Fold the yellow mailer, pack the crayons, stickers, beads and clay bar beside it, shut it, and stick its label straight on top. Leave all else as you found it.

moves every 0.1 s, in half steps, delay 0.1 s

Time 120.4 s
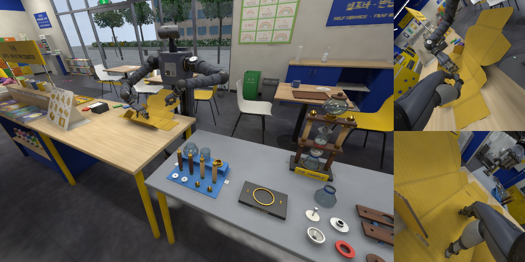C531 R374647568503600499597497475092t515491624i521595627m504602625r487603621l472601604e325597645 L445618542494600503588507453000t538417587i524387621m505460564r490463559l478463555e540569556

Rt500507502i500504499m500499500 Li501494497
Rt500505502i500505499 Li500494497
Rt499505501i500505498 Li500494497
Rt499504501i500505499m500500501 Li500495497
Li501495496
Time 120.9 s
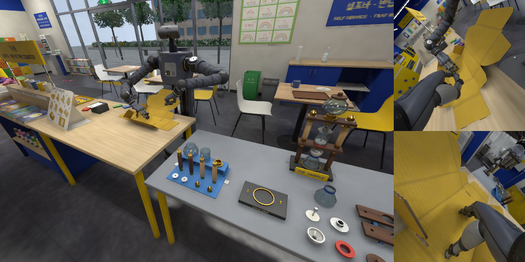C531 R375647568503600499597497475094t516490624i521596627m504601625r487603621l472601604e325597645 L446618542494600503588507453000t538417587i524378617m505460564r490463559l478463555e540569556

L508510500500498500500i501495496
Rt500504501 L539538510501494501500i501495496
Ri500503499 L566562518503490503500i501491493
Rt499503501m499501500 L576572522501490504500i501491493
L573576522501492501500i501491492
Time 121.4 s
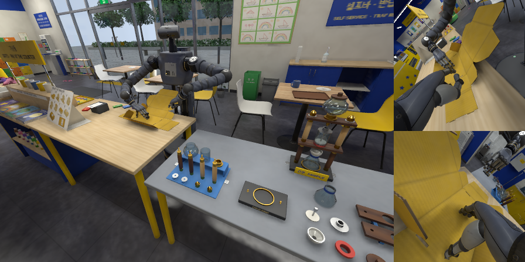C531 R375647568503600498597496475095t516489623i521599626m504600625r487603621l472601604e325597645 L458629545491600503591509459000t538417587i526367608m505460564r490463559l478463555e550567566

L560582523500492500500i501493493
Rt500506502i500502500 L542586524500494497500i500493493
Rt500511503i500499500m500499501 L516592526499496493500i500494493
L488584528497498494500
Rt500508502i501500500m500500501 L465550530499500496500
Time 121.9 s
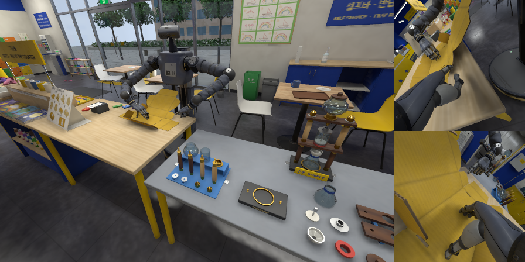C531 R375647568503600498597496475094t515490624i520598626m504601625r487603621l472601604e325597645 L466652553494600502593506463000t538417587i526357597m505460564r490463559l478463555e553569569

Rt500506502 L455512523500500500500e481518482
Rt500505501i500502499 L462484503504500510500e489504488
Rt500504501i500502500 L471470484505500514500
Rm500501500 L475468468504500510500i501500500
Rt499503501 L473470460i501500501
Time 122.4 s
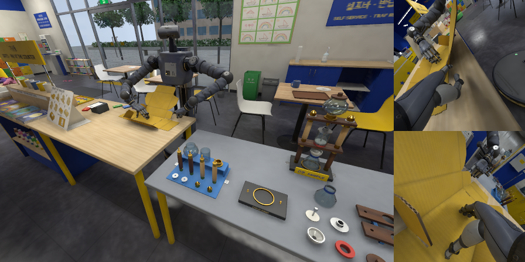C531 R375647568503600498597496475096t515490624i521601626m504601625r487603621l472601604e325597645 L457649553487599505592514463000t538417587i527357597m505460564r490463559l478463555e550572566

L470478454500500497500i500501502
L465486454i498500501
Rt500503501i500501500 L460494458500500497500i496499499
L456496465499500496500i494496495
L448494480497498494500i493496494
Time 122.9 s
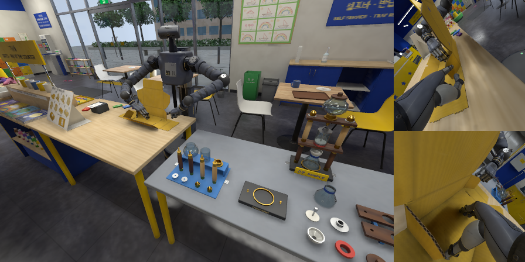C531 R375647568503600498597497475096t516489623i521602626m504600625r487603621l472601604e325597645 L448645542490599504592511462000t538417587i527357598m505460564r490463559l478463555e541576560

Rt500506502i500498501m500501501 L445492497497498494500i494496494
Rt499510503i500497501m499500501 L449492515i498496495
L455494531499500496500i503496495e476500484
Rt499508502i500499500 L465498541497500494500i509497495
Rt500506502 L473506547499500496500i511497495
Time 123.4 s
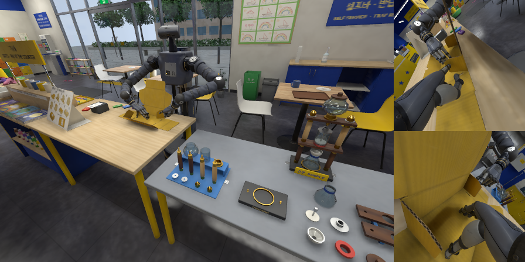C531 R375647568503600498597497475095t515490624i521599626m504601625r487603621l472601604e325597645 L435643547494600502592506462000t538417587i526352592m505460564r490463559l478463555e533578554

Rt500505501i500501499 L482514550499500496500i511498495
L486520549499500496500
Rt500505501i500504499m500501500 L492526541499500496500i499498496
Rt500504502 L496526531i491496495
Rt500503502 L498516516i490496494
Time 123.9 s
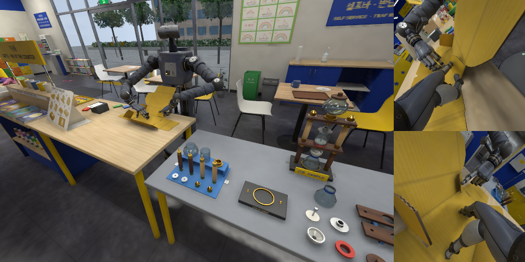C531 R375647568504600498597496475095t515490623i521599626m504601625r487603621l472601604e325597645 L433648560497600501593503463000t538417587i531351589m505460564r490463559l478463555e531581554

Li490498496
L499502499i491501501
Rt500505502 Li496502502
Rt500505502 L499504499i504502503
Rt500504501 L500500492i510502503
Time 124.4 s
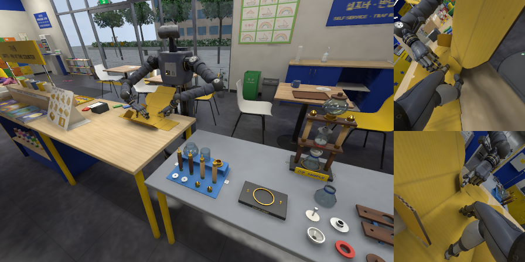C531 R375647568503600498597497475096t515490624i521600626m504601625r487603621l472601604e325597645 L433649560497600501593503462000t538417587i520353592m505460564r490463559l478463555e531582554

Ri500501500 L507486472501500501500i511499499
Rt500506502 L511472454501500504500i511497495
Rt500505502 L513468447503500506500i509497495
Rt500504501 L510464447504500507500i503498497
L506454439507500513500i495502503
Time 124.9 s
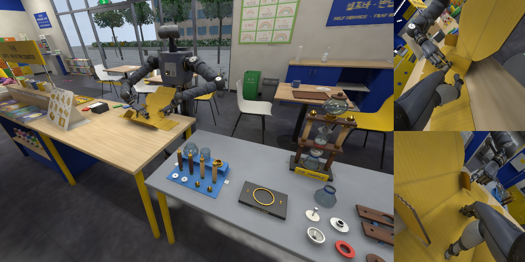C531 R375647568503600499597497475096t515489623i521601626m504601625r487603621l472601604e325597645 L436642550493600503592508463000t538417587i535351589m505460564r490463559l478463555e534578555

Rt500505502 L503446434508500517500i492503505
L501442434508500520500i494501503
Rt500504501 L499448443507500519500
L498472469504500510500i499499499
Li500502503
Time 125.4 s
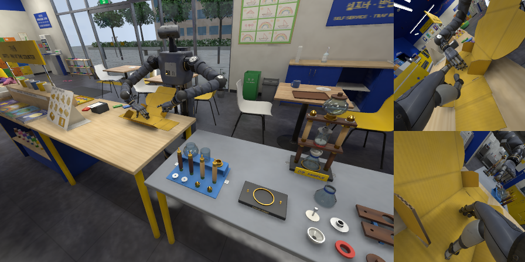C531 R375647568503600498597497475096t515489623i521601626m504601624r487603621l472601604e325597645 L436628536477597509590524464000t538417587i527354594m505460564r490463559l478463555e536576555

L497502497
Rt500503501 Li500501500
Lt499500499i500500499
Lt502508510i499505506m500501507r500501502
Lt501533532i497517516m500496532r500504516l501503508
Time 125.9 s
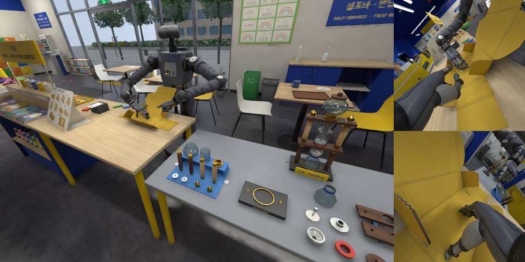C531 R375647568503600498597497475096t515489623i521601626m504601625r487603621l472601604e325597645 L436628535477597509590524463000t538419588i527359600m505460566r490463560l478463555e536576555

Lt492565539i495527520m499473553r498483551l501500532
Lt480574525i496527517m499441549r497449559l497472550
Lt480556507m499447527r498433539l491435537
Lt486534497i499510505m500468506r499454511l494437512
Lt492517496m500483500r500481499
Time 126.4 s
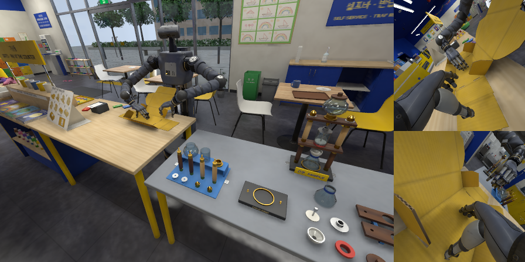C531 R375647568503600499597497475096t515489623i521601626m504601625r487603621l472601604e325597645 L436628535477597509590524463091t519504626i522391623m504404626r488405623l472408608e536576555

Lr500489498l500488495
hold
Ri500501500 Ll500498499
L489502488503500503500t500491501i500505501m500505499r500506500l501503502e490500493
L464504459505500511500i500512501m500512499r500512500l501508504e464518482
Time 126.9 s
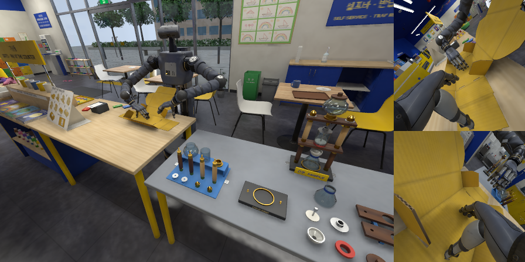C531 R375647568503600498597497475096t515489623i521601626m504601625r487603621l472601604e325597645 L435628535476597509590525464096t515509624i521396625m504396625r488396622l472397603e535576555

L441506432508500520500t500492501i500507501m500512500r500511500l501508504e437536474
L432510422511500523500t500494500i500505500m500506500r500505500l500503502e424540475
L430508423511500523500i500501500m500500501r500502500l500503501
L430506423509500524500t500489501i500506500m500502500
L433512426508498523500t500499500i500502500m500502500
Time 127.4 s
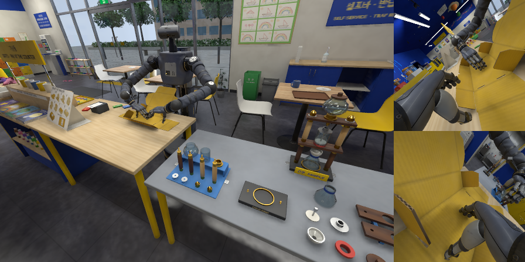C531 R375647568503600498597497475096t515489623i521601626m504601625r487603621l472601604e325597645 L417629515456588518581547466076t515497624i521407626m504406625r488407622l473408608e512587548

L440526436507498519500t500502500
L450542453505498514500
L467558479
L476560504500500500500
L468542519
